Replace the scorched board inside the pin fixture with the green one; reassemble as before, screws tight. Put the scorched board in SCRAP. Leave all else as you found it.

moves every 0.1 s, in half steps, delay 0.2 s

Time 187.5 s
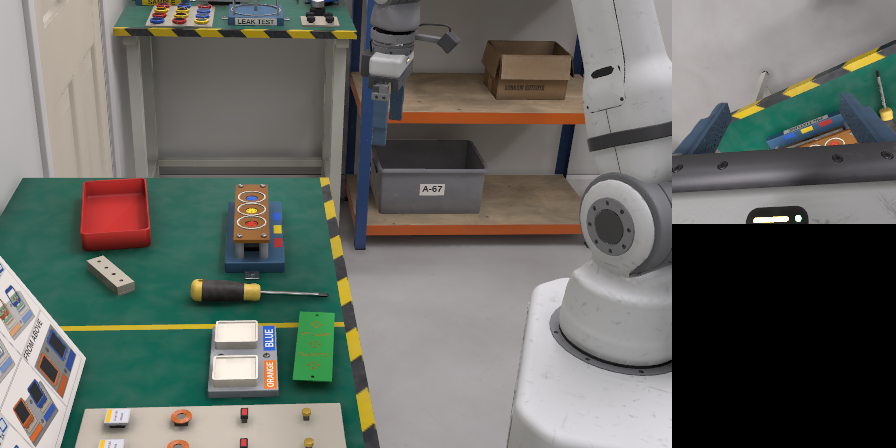C527 R527628574500600499472500404110e569520506

hold
B500500498
B500500491
B500500481
B500500468
R501500501 B500500456
R501500501 B500499444
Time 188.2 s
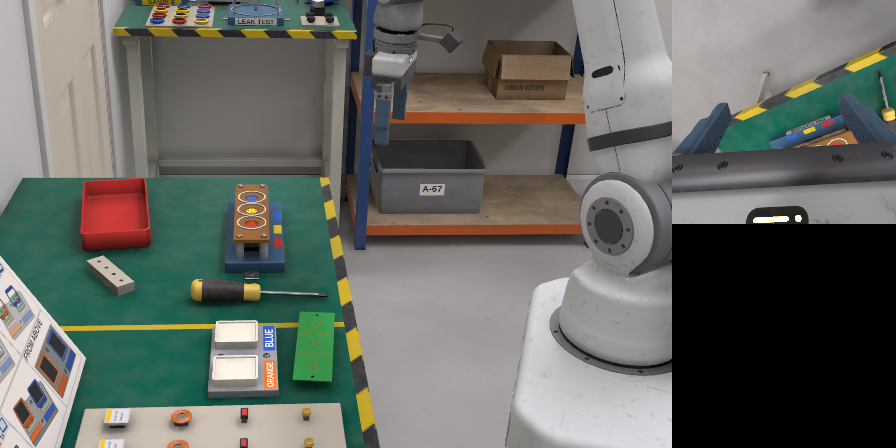C527 R529628575500600499470500405110e570520506

B500499433
R503500500 B501498422
B501498413
R502500501 B500498405
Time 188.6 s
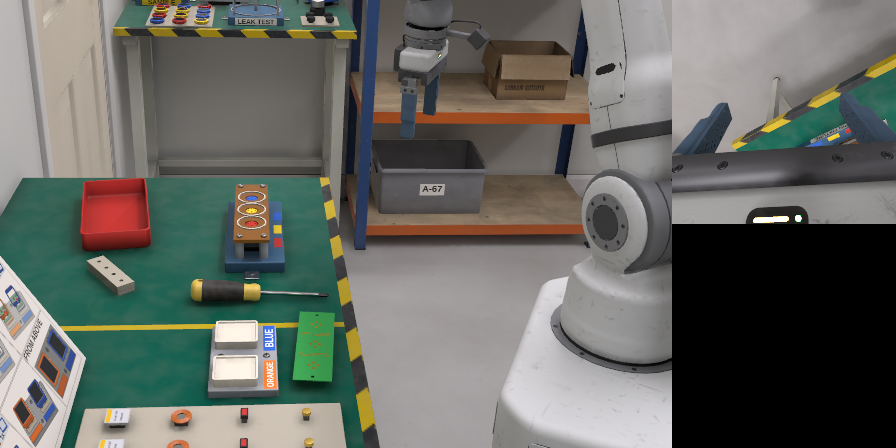C527 R543627583500600499459500409110e574520510

B500496397
R502500501 B501495392
R502502501500502500500 B501495387
B501493386
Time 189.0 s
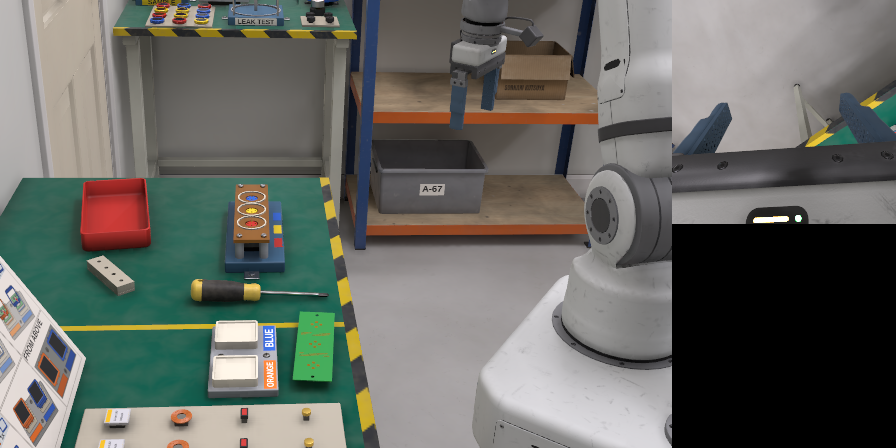C527 R567627593500600499442500419110e583520514

B501491388
R499500502 B501490389
B501489389
B504486393
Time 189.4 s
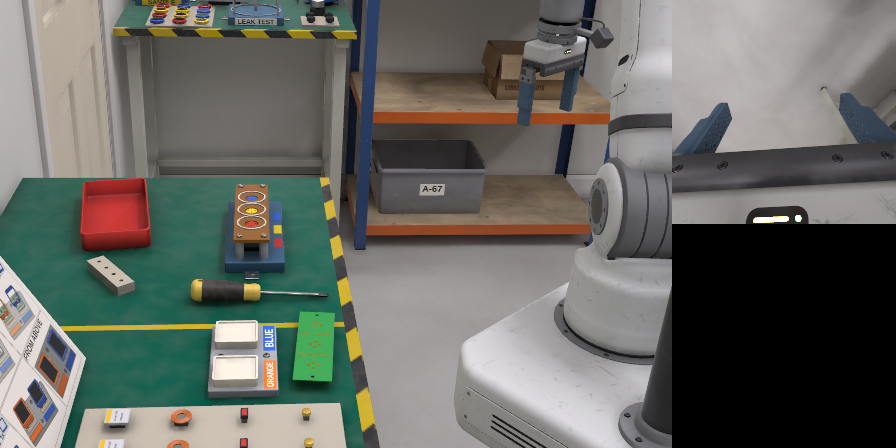C527 R600628598500600499423499436110e595520518

B502487401
B499489407
B500485417
B500483426
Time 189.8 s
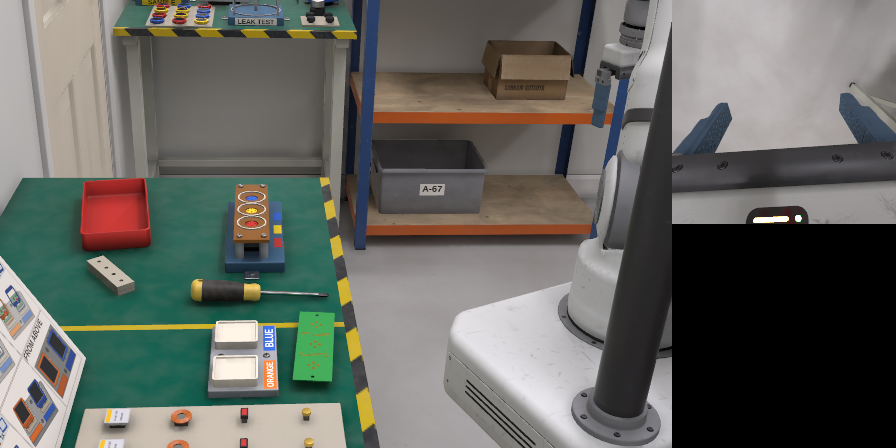C527 R633628595500600499409499458110e608520519

B498485432
R495494492 B498483439
R501500504500498500500 B499480452
R502506508 B496482462
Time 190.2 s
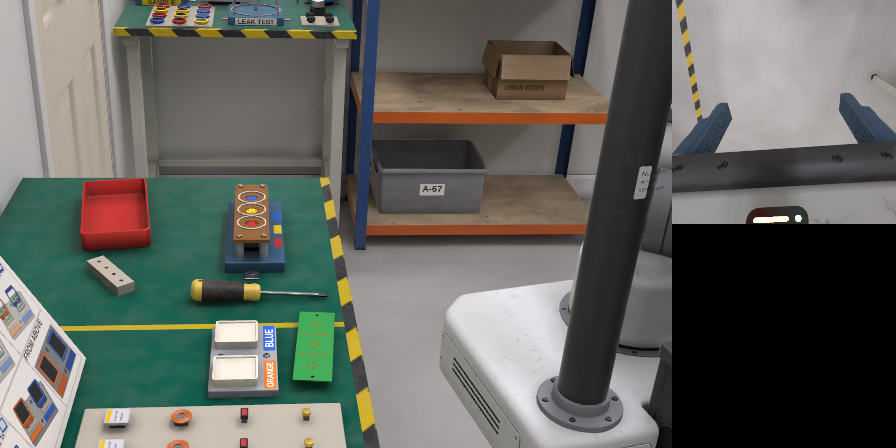C527 R654627588500600500403500475110e617520518

R495496495 B496481470
B496480481
R501504504 B498480488
B502480492
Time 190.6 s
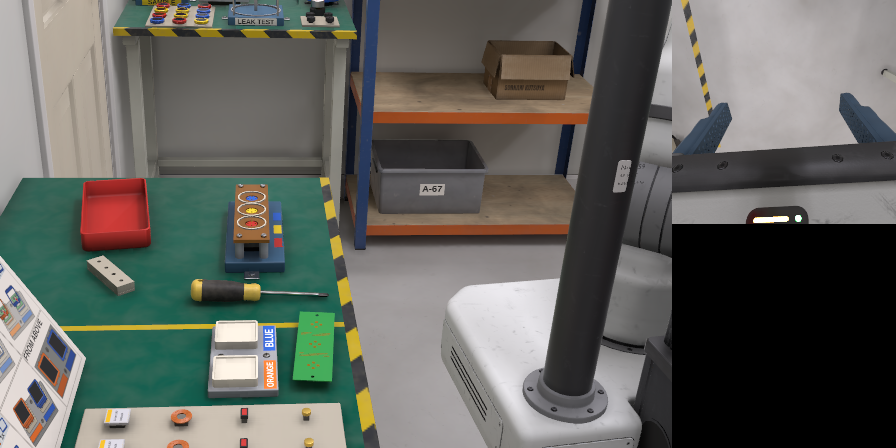C527 R664627584500600500402500482110e622520517

B510479497
R501502504 B517480506
B524481515
B530482518
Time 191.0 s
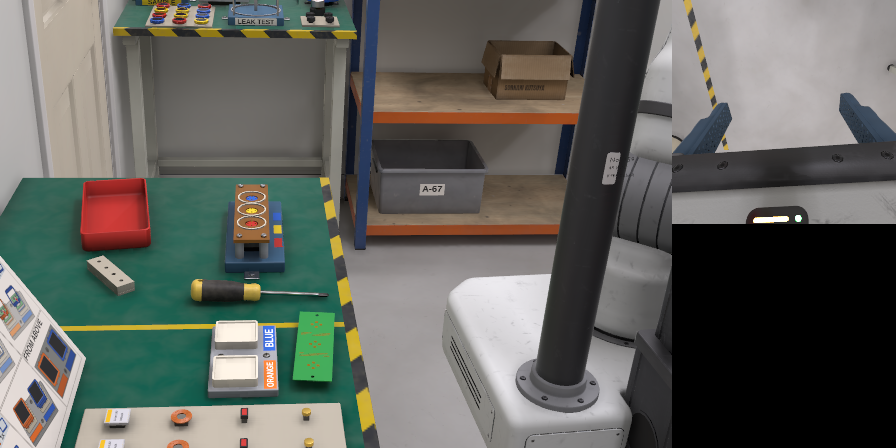C527 R669628585500600500401500486110e624520518

B536482518
B540483518
R499500503 B544483518
B547484518
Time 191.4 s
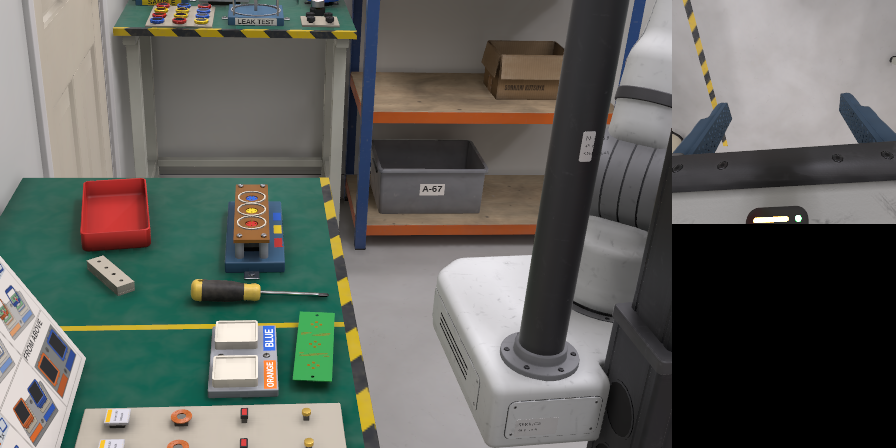C527 R667628600500600499401500487110e622520532

B550485518
B551486518
B551486518
R499500498 B549487518
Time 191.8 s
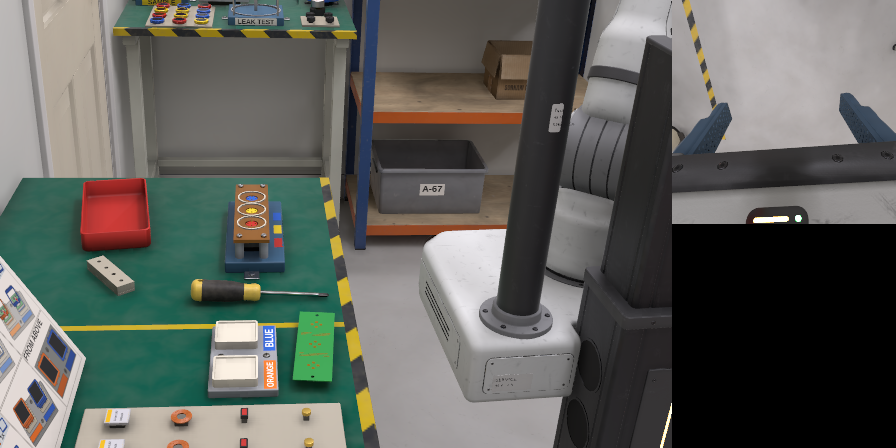C527 R664628620500600499401500487110e620520552

B547487518
B544488518
B541489519
B536489519
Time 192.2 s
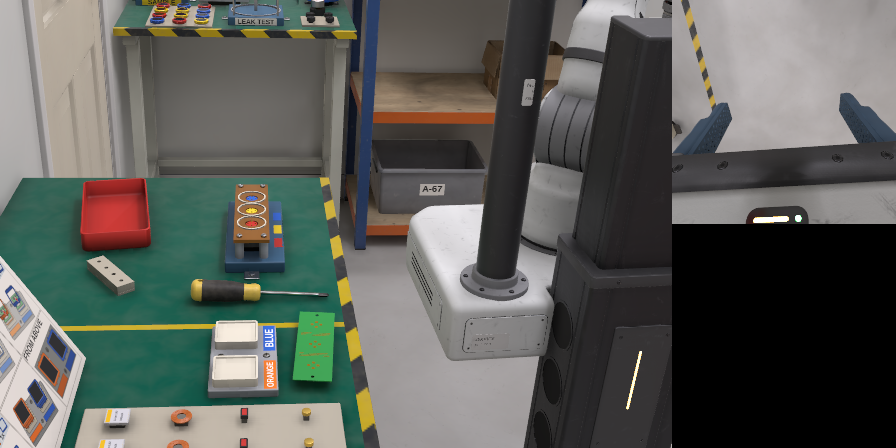C527 R661628641500600499401500487110e617520573

B530489519
B524490519
B518490519
B511490519
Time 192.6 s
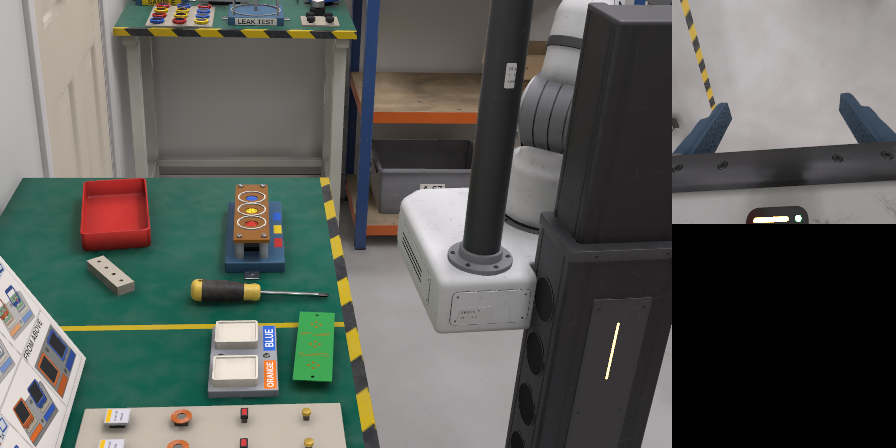C527 R659628656500600499401500487110e615520589

hold
B500490520
B498491522
B499491529
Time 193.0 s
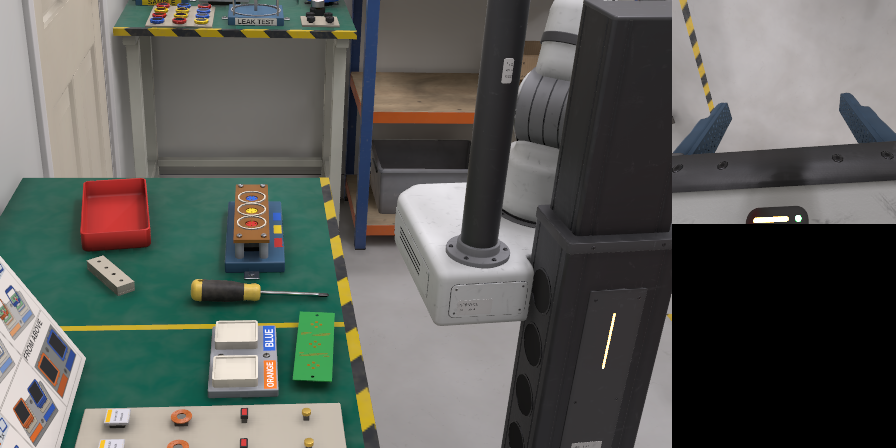C527 R657628661500600499401500485110e613520594

R499500502 B499491537
B499492548
R498500500 B499492558
B499493568
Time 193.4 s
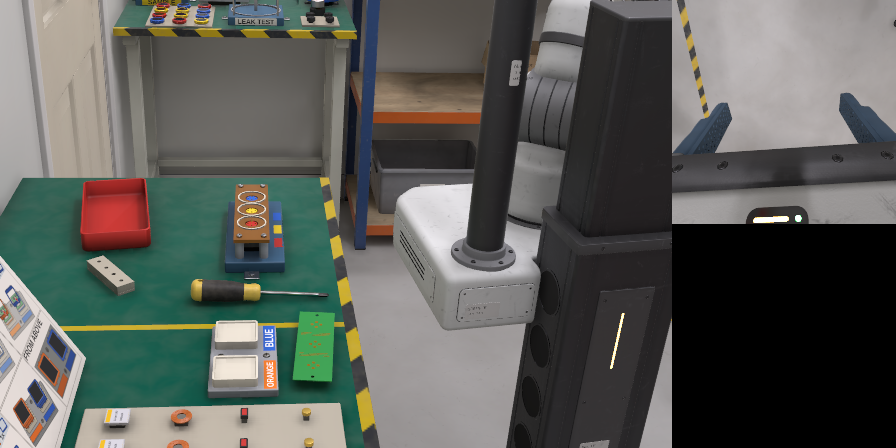C527 R650628665500600499402500479110e611520595

B499493578
R500500500 B499494587
R498500500 B500495595
B500495601
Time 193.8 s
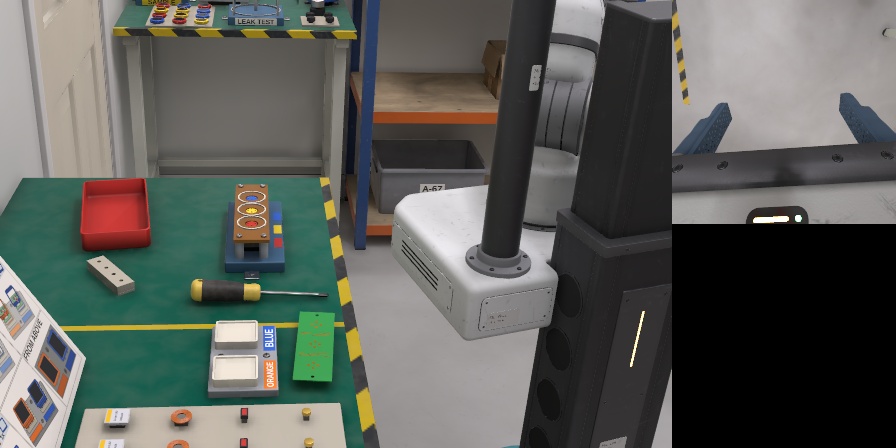C527 R632628671500600499406500465110e604520597

B500496607
R500500500500498500500 B501498613
B500497619
R500500500 B499498623
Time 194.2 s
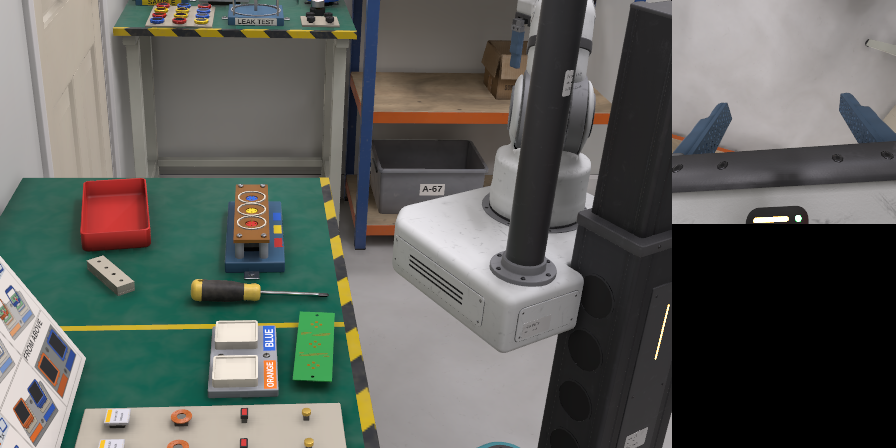C527 R606628677500600499415500447110e594520599

B502502620
B501502620
B498499619
B500505607
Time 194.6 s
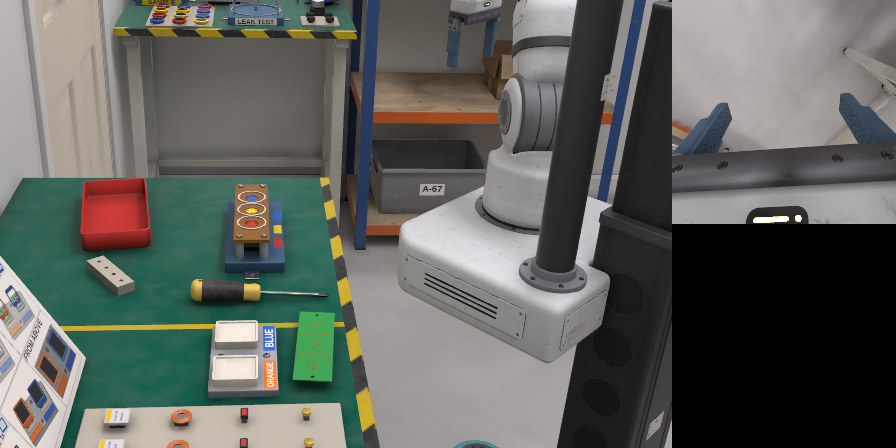C527 R570628677501600499432500427110e580520598

B502509597
B500506596
B502509592
R498500499 B503512579
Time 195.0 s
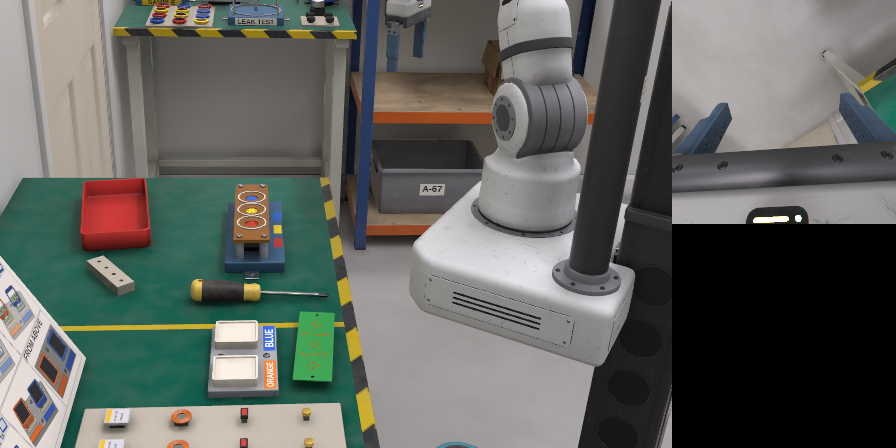C527 R539628668501600499453500412110e568520594

B500508570
R513500507 B499510564
B499513550
R494500497 B497512543
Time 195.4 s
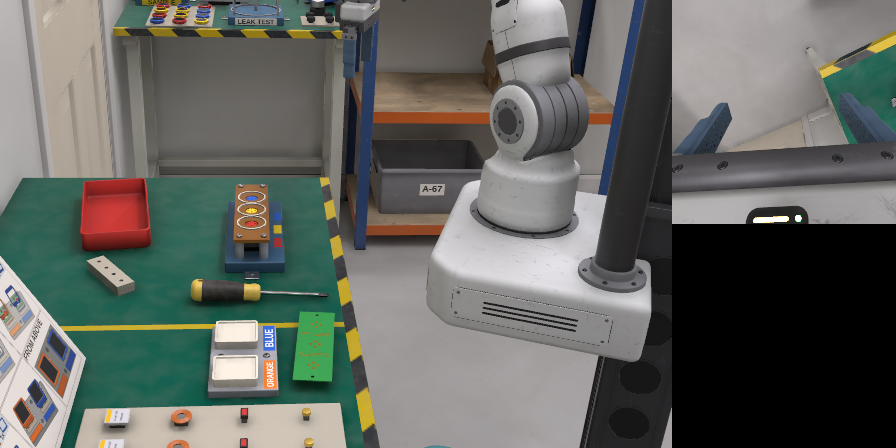C527 R517627657500600499470499404110e558520589

B497513537
R503500503500502500500 B497514525
B496514517
R504500502
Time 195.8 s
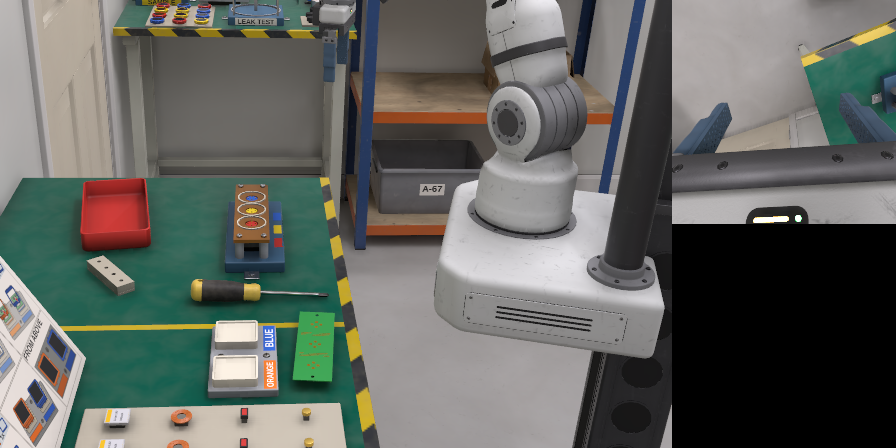C527 R507627650501600500479500402110e553520586

hold
hold
hold
hold
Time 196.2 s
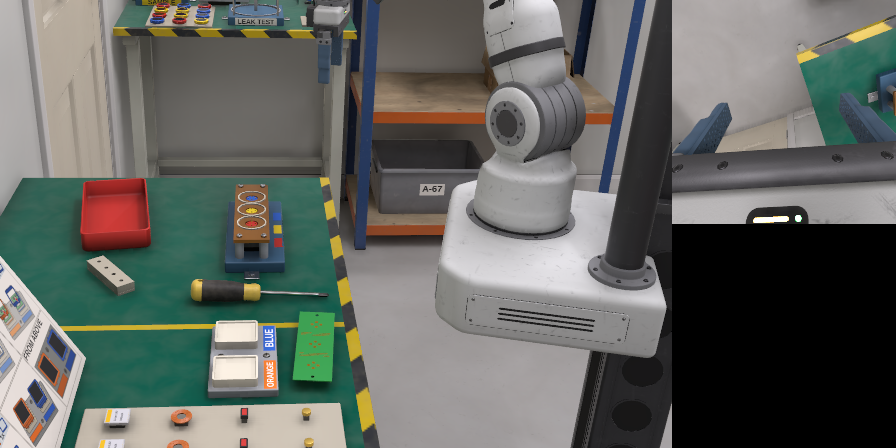C527 R505628649501600500480500402110e552520585

R490506473499498496460 B500500500
R480512443498496491460
R469518421498494487460
R471518412496494485500
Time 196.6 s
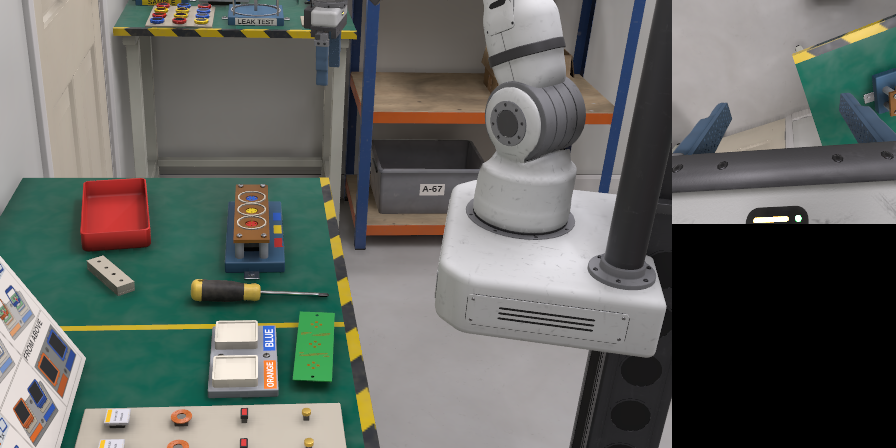C527 R503628645503600499481500402110e551520584

R471520407496494485460
R464522405498494484465
R464522405498496484500
R467520405496496485500
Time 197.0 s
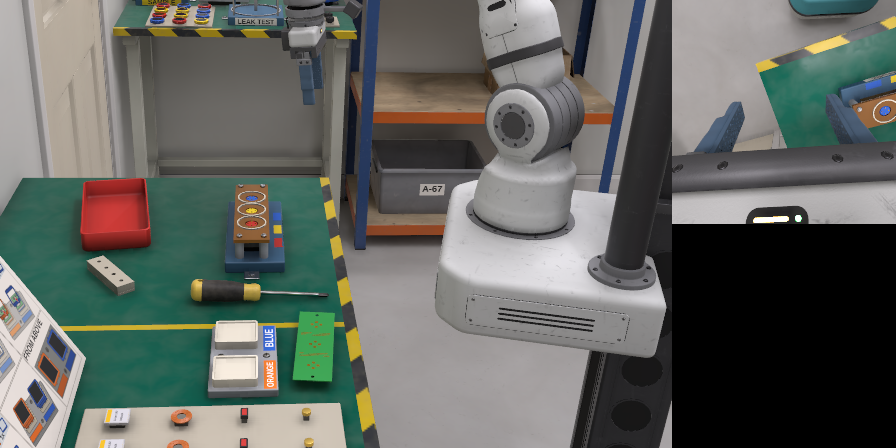C527 R497633626514599498485500401078e547519578

R465520406496494485500
R465520406496494485500
R465520406496494485500
R467520405497494482500
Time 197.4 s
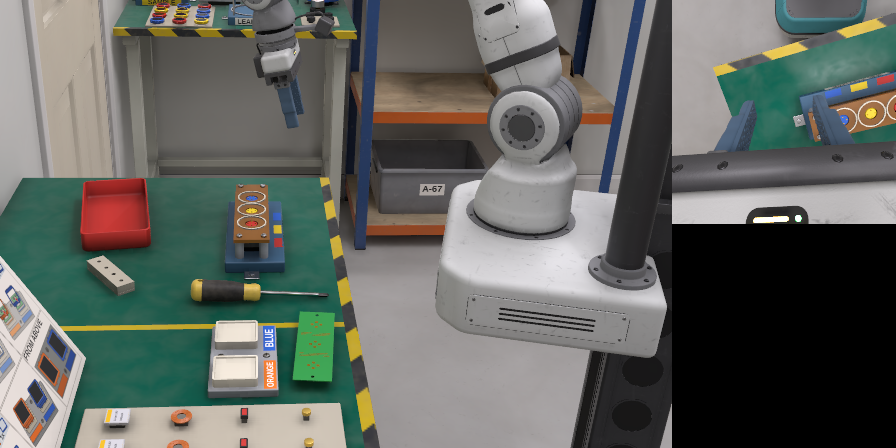C527 R489637606526597498489501401056e539521573

R465520406498494484500
R465522406498494484500
R466520408498494484500
R465520406498494484500
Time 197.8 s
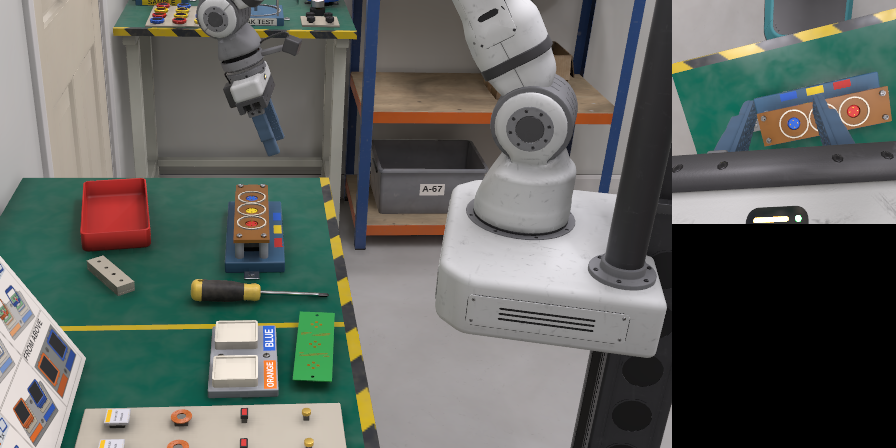C527 R482641586537593498494501400056e529524566

R465520406498494484500
R468522407498494484500
R466528408499496486500
R467532409499496486500
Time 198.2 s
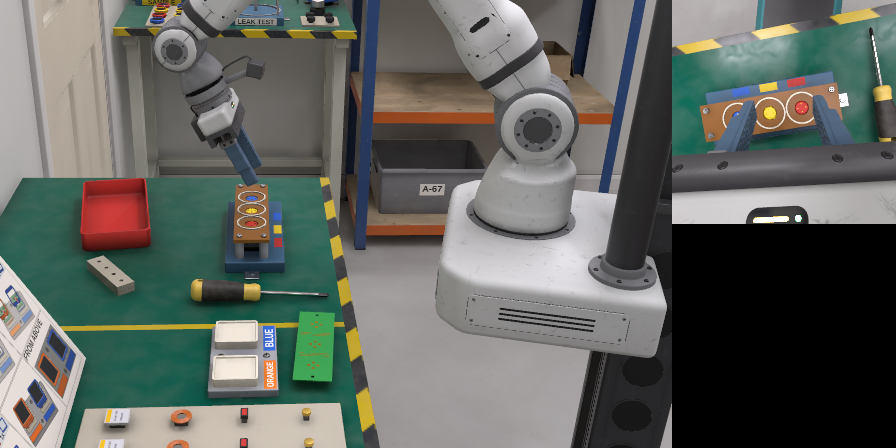C527 R475646566549587500499501400056e517531558

R466534411499494486500
R466534411499494486500
R467536412499494486500
R469534416499496486500
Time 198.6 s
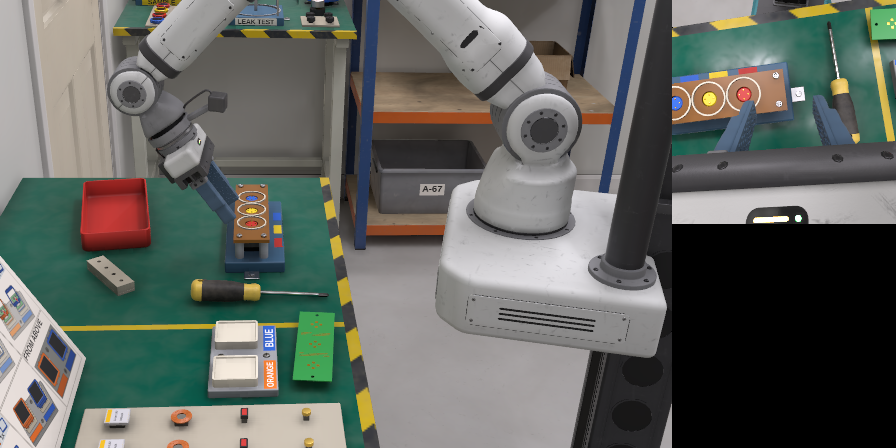C527 R467653546558581502503501400056e505541548

R475530429499496488500
R479522446498496491500
R488512471
hold
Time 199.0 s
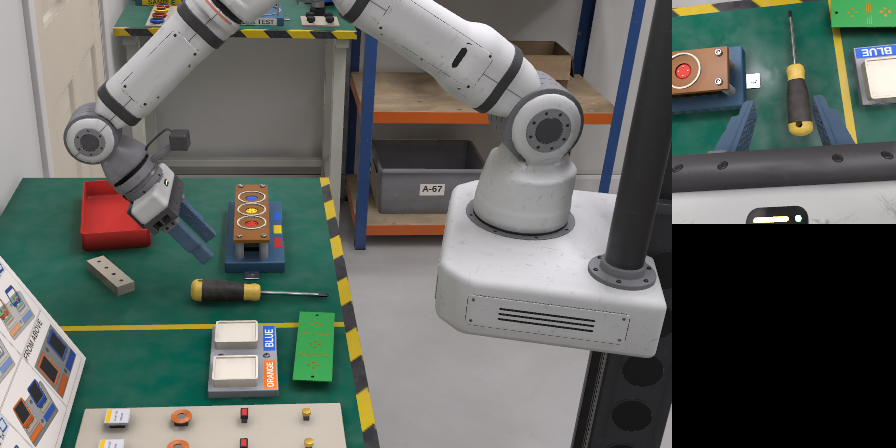C527 R461660529566575504507500400056e495555538

hold
hold
R513528498500502500490
R525554496
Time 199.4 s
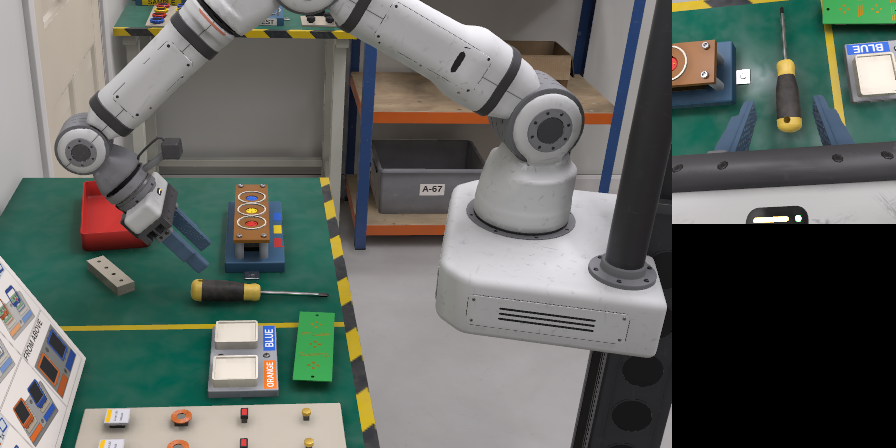C527 R460661527566575505507500400056e494558536

R525564496
R514556499
R507534500
hold
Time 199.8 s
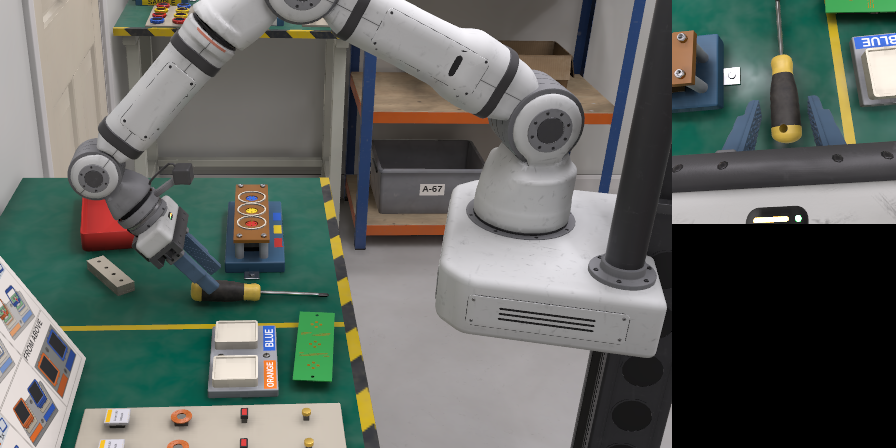C527 R464671527567574504506500400046e492561535

hold
hold
R500500500
R500504500
R500508500
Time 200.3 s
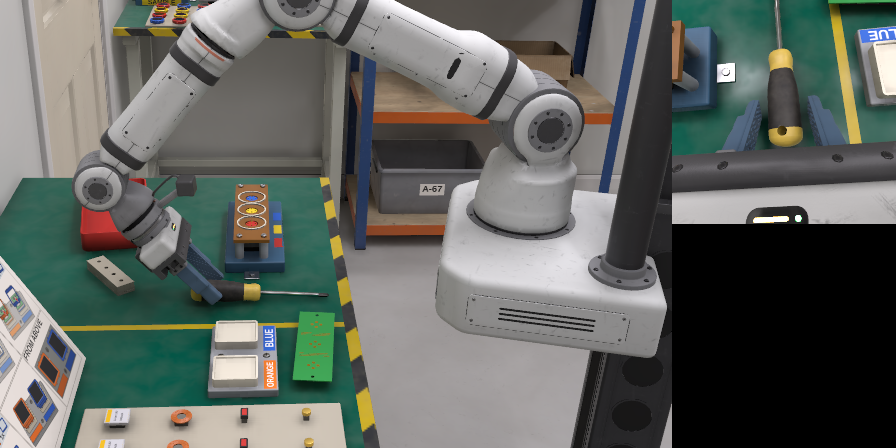C527 R465674527567574504506500400046e491563535

R500510500502500499500
R500512500
R500512500
R500510500
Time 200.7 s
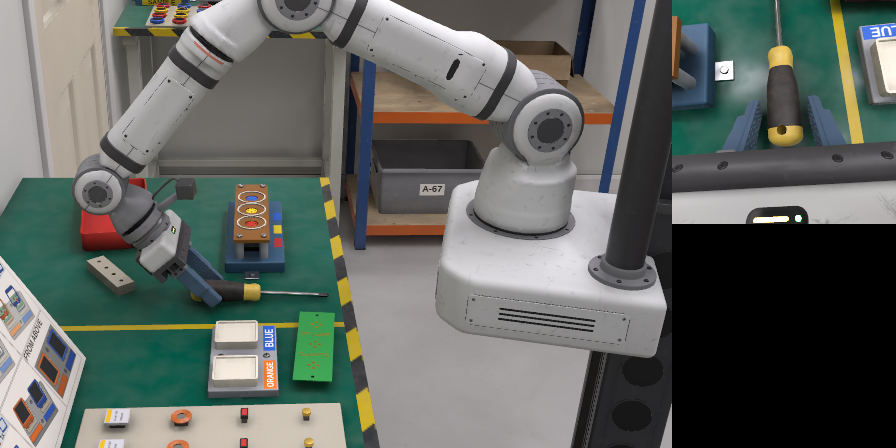C527 R465676527567574504506500400046e490565535

R500500500 B500500500
hold
hold
hold
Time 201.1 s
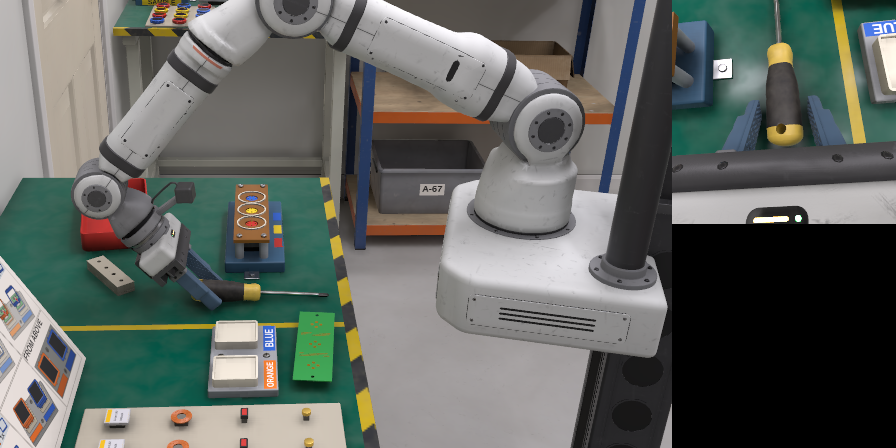C527 R465677527567574505506500400046e490566534

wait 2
R501498502
hold
R500498500
hold
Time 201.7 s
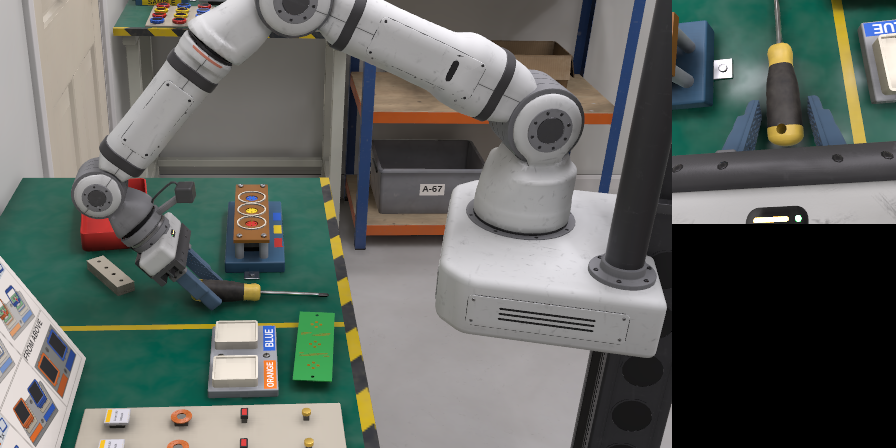C527 R465676527567574505506500400046e490565535

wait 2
R500498500500500500460
R500498500500500500460
R500500500500500500460
R500500500500500500463
hold
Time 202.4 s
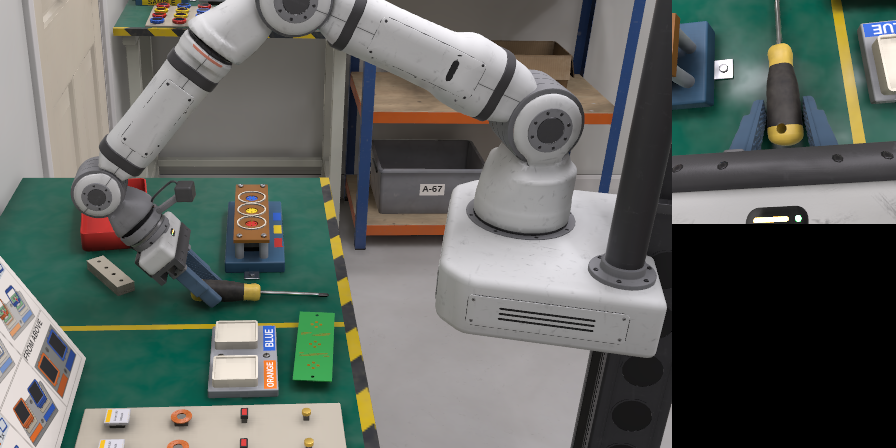C527 R465676527567574505506501400033e490565535

hold
R500486500500500503500
R500458500
R495432504498500514500
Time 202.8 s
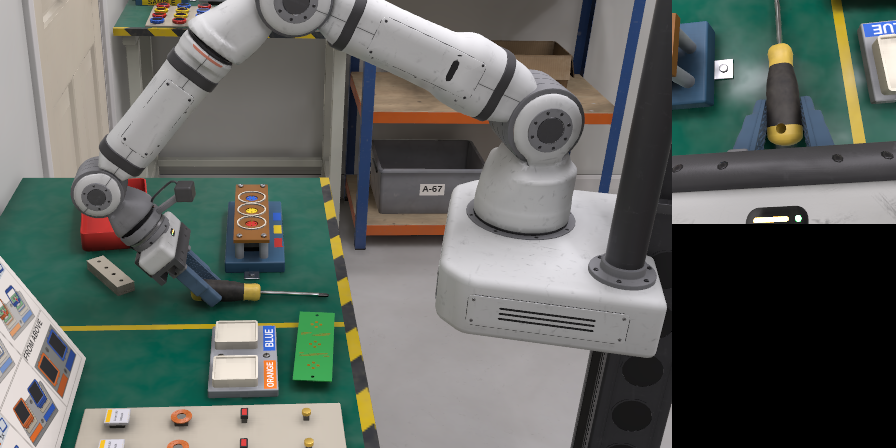C527 R465676527567574505506501400032e490565535

R484418509498500534500
R477412512497500550500
R474412515496500555500
R471418514497500557500
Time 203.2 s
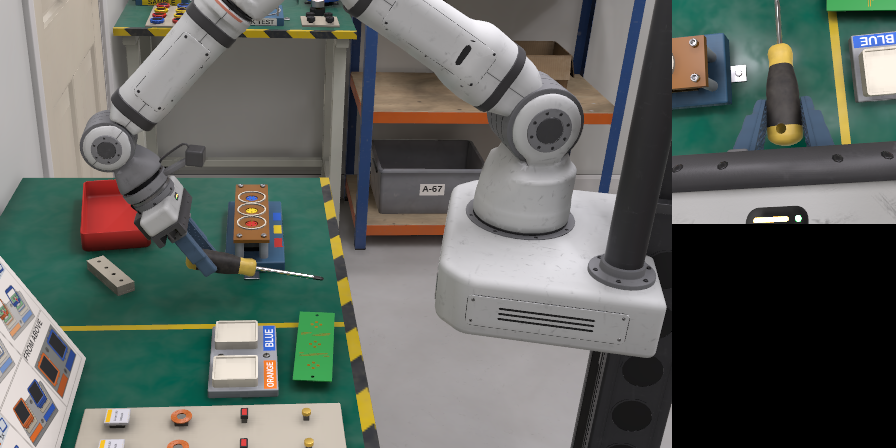C527 R462662528553585503506500400032e498552536

R471424514497500557500
R471430514496500558500
R471434514496500558500
R470442513496500558500
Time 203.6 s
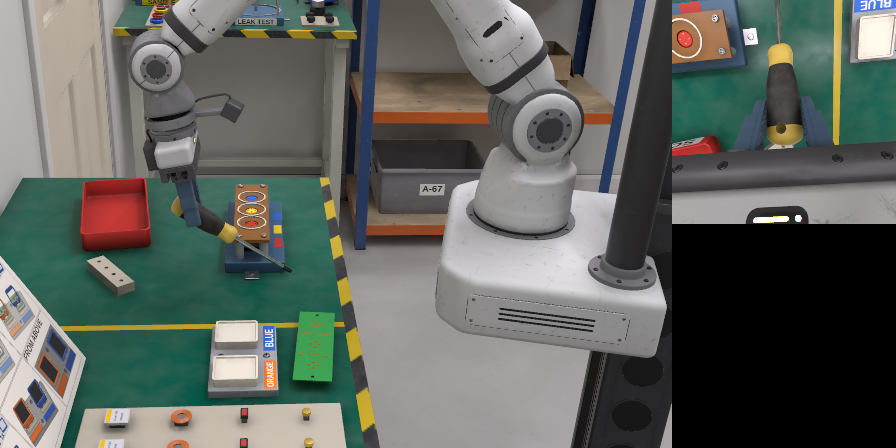C527 R456645531513599501506500400032e518530540

R470456513496500558500
R469468516496500558500
R468476517499502558500
R474484515498502551500
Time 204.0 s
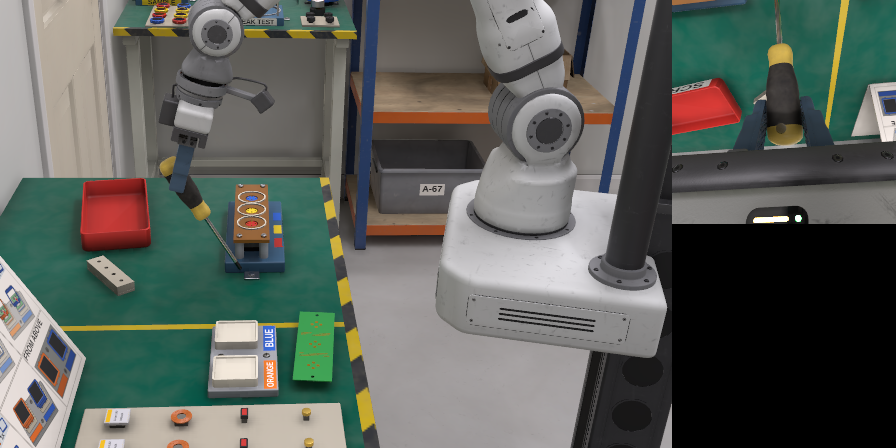C527 R449634534470595498506500400032e537519544

R485494504497500530500
R494500499498498511500
hold
hold
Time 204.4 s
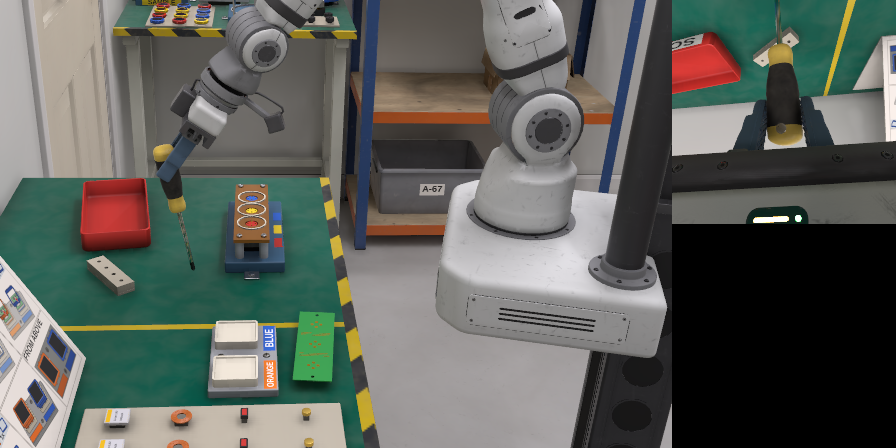C527 R445631536443582497506500400032e543516545

hold
R500500500500508500500
R500500503500516500500
R496500505500520500500
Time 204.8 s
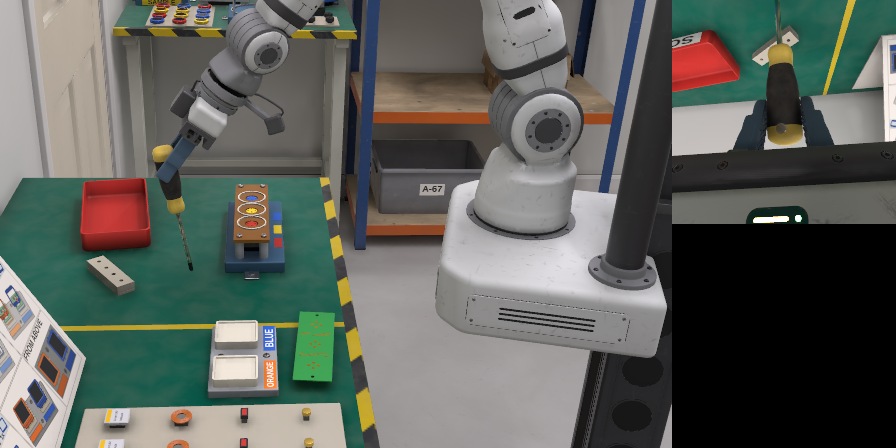C527 R445632536443582497506500400032e543516545

R494500509501528502500
R496500511500536503500
R503502508500536507500
R511504504504534512500
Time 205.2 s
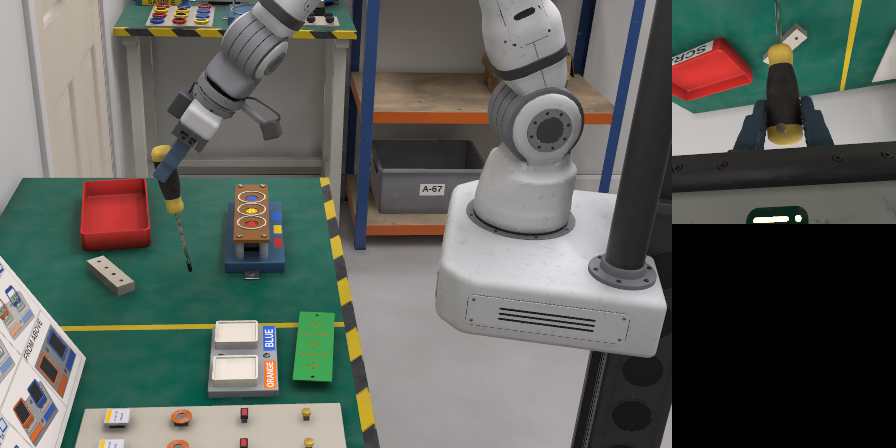C527 R444632537443582507488500401032e542516544

R514506499505532516500
R518506497506530518500
R515514496504524515500
R509522498502514509500
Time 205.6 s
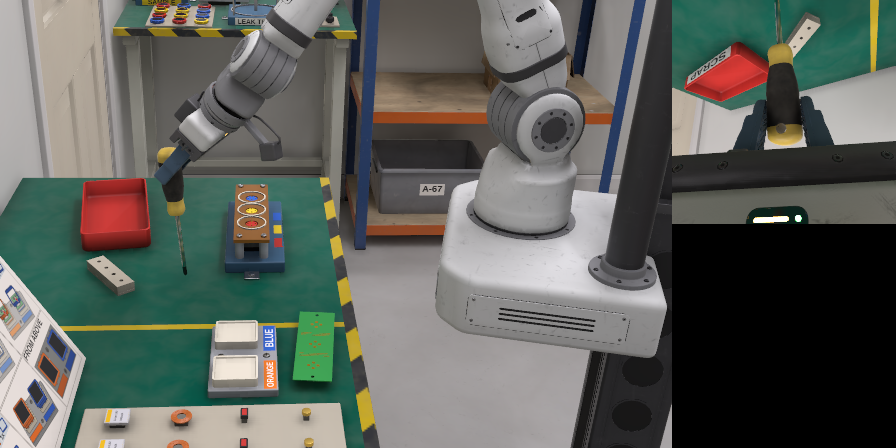C527 R446633538439576524464501407032e541517540

R503520500501506504500
hold
hold
hold
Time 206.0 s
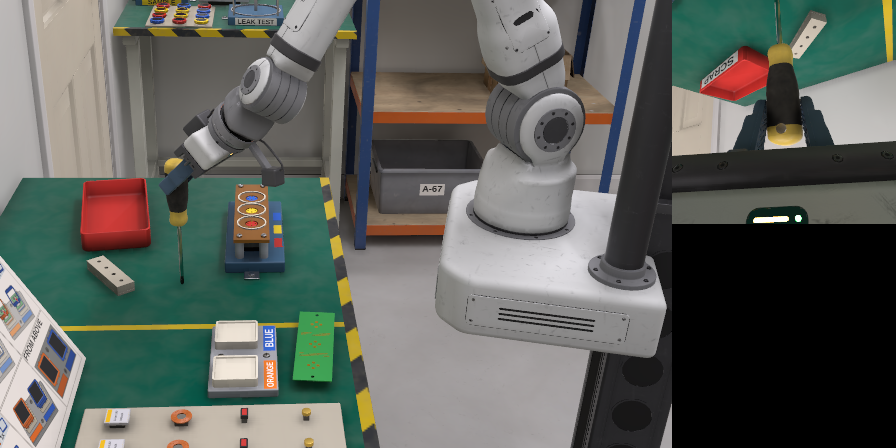C527 R448637538437572531456500410032e538519537

R500502500
R500504500
R500506500
R500508500
R503508500496500488500
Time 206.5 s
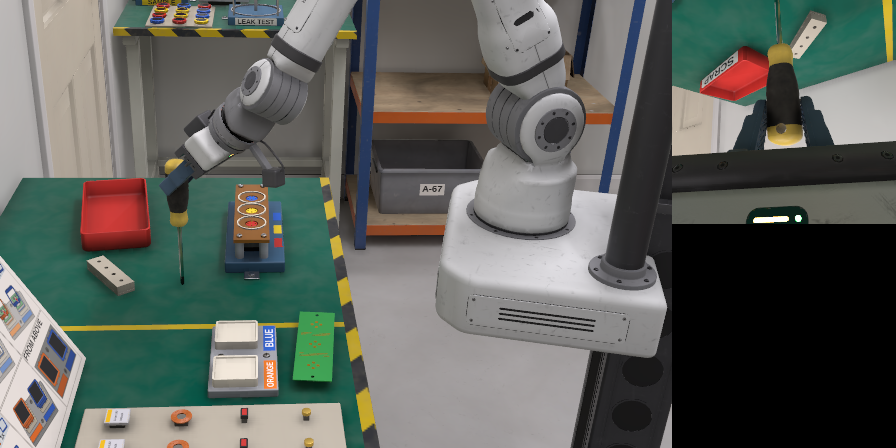C527 R448637538437572531456500410032e538519536

R503510500489500476500
R504510499485500466500
R507512500483500463500
R506514498484500462500
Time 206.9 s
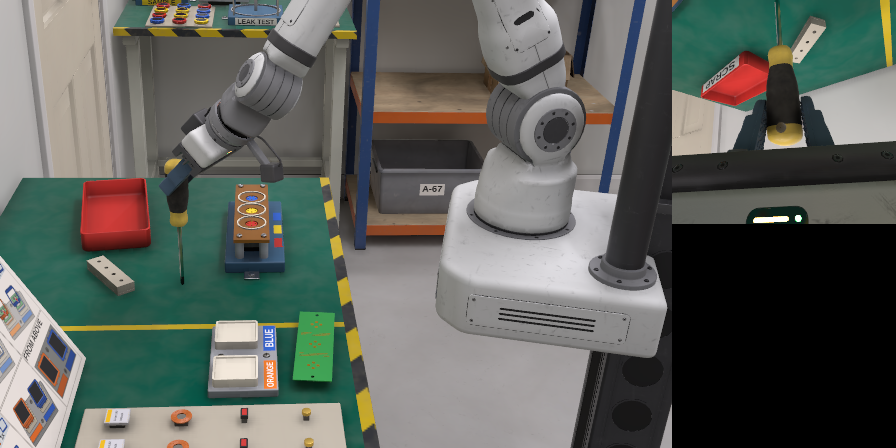C527 R448637538442577528456500410033e538519537

R506516498484500465500
R506516498484500465500
R507514500484500462500
R507514500484498462500
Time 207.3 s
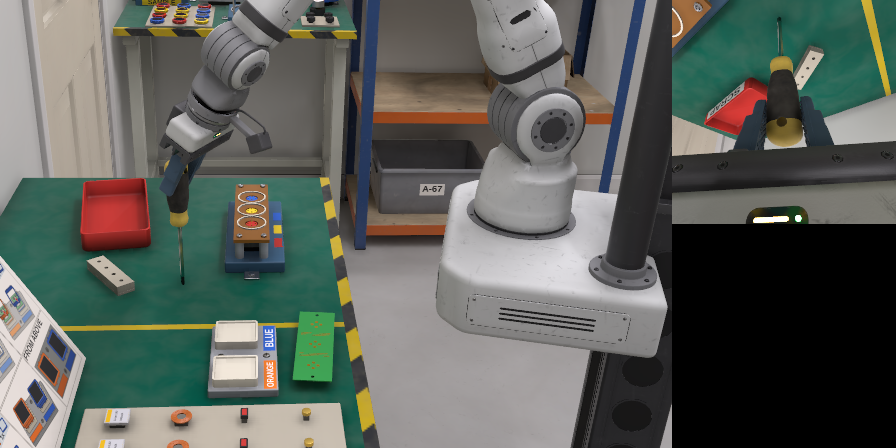C527 R448638537462591519455500411032e537519540

R508512497484498462500
R508512497483500463500
R508512497483500463500
R506510498487500472500
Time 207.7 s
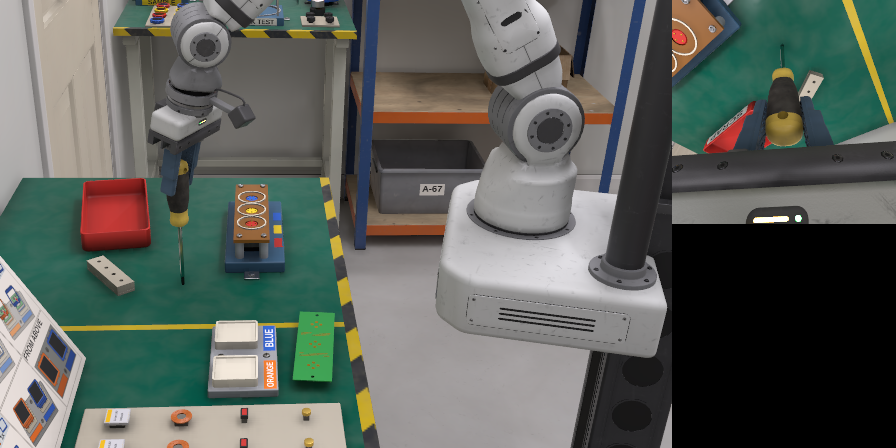C527 R449638537484598508456500410032e531522543

R506510498
hold
hold
R502494499499500498500
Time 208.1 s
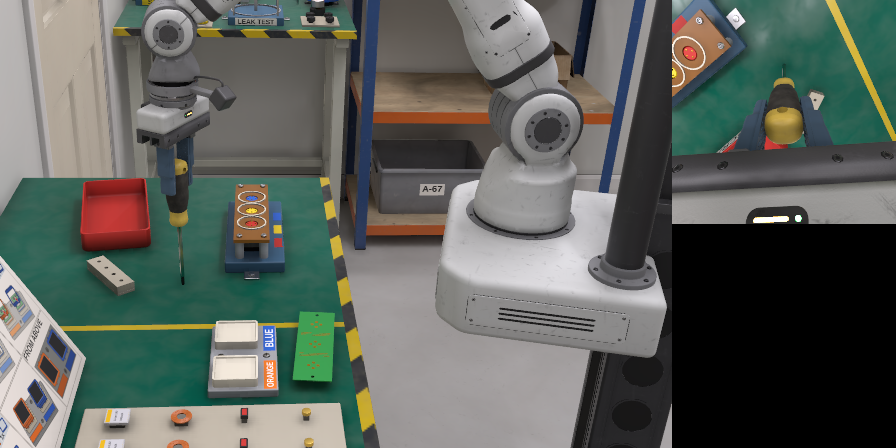C527 R450638537500600500456500410031e526525544

R503484498498500497500
R502466499498500497500
R501450502
R501428502
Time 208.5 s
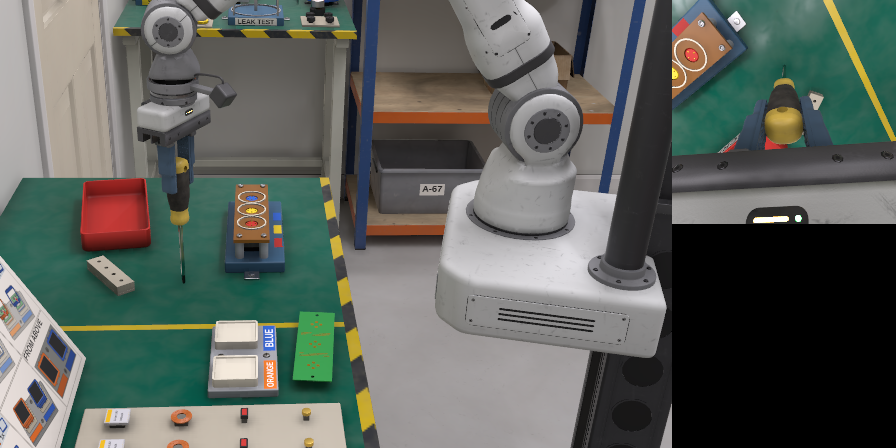C527 R450637536501600500456500410031e526524544

R508416504500506500500
R533438518500540500500
R562472533500576500500
R581494542501594502500
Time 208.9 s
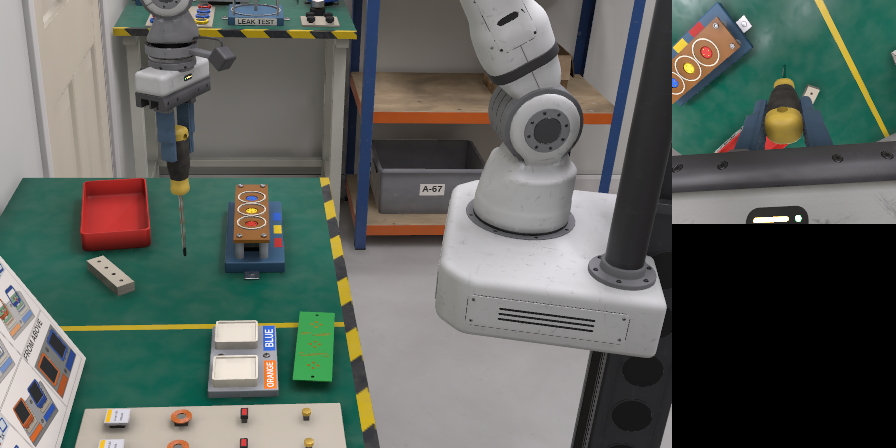C527 R451623537502600499454500411031e533521545

R585498544503598500500
R583500545502600499500
R581502545502598499500
R567508537502592499500
